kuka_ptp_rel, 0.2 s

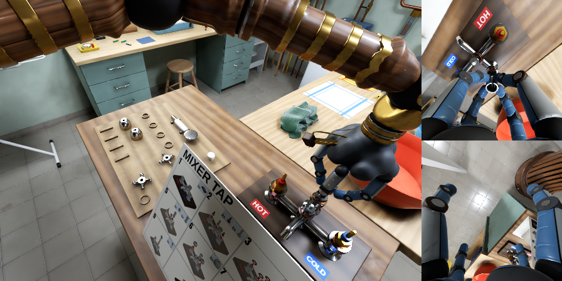R joints -37 104 80 117 74 92 8, 557 -416 323, 0 0 -100, 0 100 0, 195, tips 0 -110 179, 109 0 179, 0 109 179, -109 0 179. L joints 24 99 -108 69 -75 77 144, 835 152 151, 0 1 -100, -22 98 1, 25, tips 0 21 180, 21 0 180, 0 -23 179, -24 1 180. Torso joints 350. Base. Camera 439 43 569, 32 62 -71, 91 -41 4

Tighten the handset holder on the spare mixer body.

R: PTP_REL {A1 0.05, A2 -0.08, A3 0.16, A4 0.15, A5 0.17, A6 -0.12, A7 -0.15}
L: PTP_REL {A1 0.88, A2 -3.04, A3 4.81, A4 0.25, A5 -4.91, A6 3.08, A7 -20.46}
L: GRIP(7.5)
L: SET_thumb({thumb_x 0.0, thumb_y -11.4, thumb_z -5.8})
L: SET_index({index_x -16.3, index_y -0.2, index_z -8.8})
L: SET_middle({middle_x -0.7, middle_y 16.8, middle_z -8.6})
L: SET_ring({ring_x 18.1, ring_y 0.1, ring_z -9.3})
SET_torso({t1 1.9})
